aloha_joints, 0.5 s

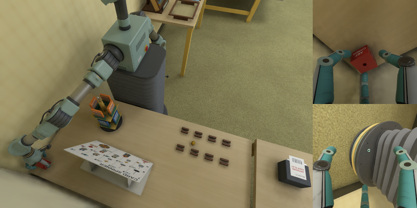R joints -20 36 -55 43 -56 33 36, -78 -313 407, -12 48 -87, 42 82 39, 142, tips 0 -82 147, 71 41 147, -71 41 147. L joints 54 78 -86 45 -98 68 124, 313 779 780, 1 14 -99, -100 5 0, 76, tips 0 46 147, 39 -23 147, -40 -23 147. Torso joints 366. Base. Camera -442 759 1820, 19 -50 -85, -94 -33 -1
[0.949, 1.365, -1.498, 0.788, -1.710, 1.195, 2.168, 0.53, 0.000, 0.046, 0.147, 0.039, -0.023, 0.147, -0.040, -0.023, 0.147, -0.349, 0.621, -0.967, 0.753, -0.980, 0.577, 0.629, 1.00, 0.000, -0.082, 0.147, 0.071, 0.041, 0.147, -0.071, 0.041, 0.147, 0.366, 0.000, 0.000, 0.000]

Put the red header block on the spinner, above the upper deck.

[0.932, 1.354, -1.496, 0.772, -1.694, 1.180, 2.165, 0.40, 0.000, 0.034, 0.147, 0.029, -0.017, 0.147, -0.030, -0.017, 0.147, -0.349, 0.620, -0.966, 0.753, -0.980, 0.577, 0.629, 1.00, 0.000, -0.082, 0.147, 0.071, 0.041, 0.147, -0.071, 0.041, 0.147, 0.366, 0.000, 0.000, 0.000]
